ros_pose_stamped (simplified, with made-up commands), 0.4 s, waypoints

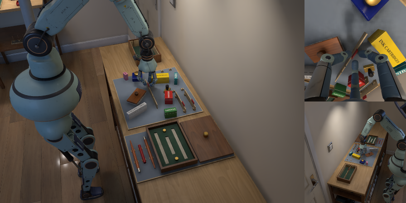R 453 -69 62, 1 1 -100, 100 1 1, 21, tips 0 -19 147, 16 9 147, -16 9 147. Base. Camera 182 -1165 952, 19 72 -67, 96 -28 -3
pose: {position: {x: 0.4535, y: -0.0686, z: 0.0618}, orientation: {x: -0.703, y: -0.712, z: -0.005, w: 0.001}}
gripper: {position: 0.0210}
thumb: {thumb_x: 0.0000, thumb_y: -0.0186, thumb_z: 0.1468}
index: {index_x: 0.0158, index_y: 0.0090, index_z: 0.1466}
middle: {middle_x: -0.0165, middle_y: 0.0090, middle_z: 0.1470}
base: {forward: 0.0000, left: 0.0000, turn_left: 0.000}

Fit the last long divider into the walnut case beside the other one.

pose: {position: {x: 0.4536, y: -0.0687, z: 0.0464}, orientation: {x: -0.706, y: -0.709, z: 0.000, w: 0.000}}
gripper: {position: 0.0211}
index: {index_x: 0.0159, index_y: 0.0089, index_z: 0.1466}
middle: {middle_x: -0.0166, middle_y: 0.0090, middle_z: 0.1469}
base: {forward: -0.0003, left: -0.0009, turn_left: 0.001}
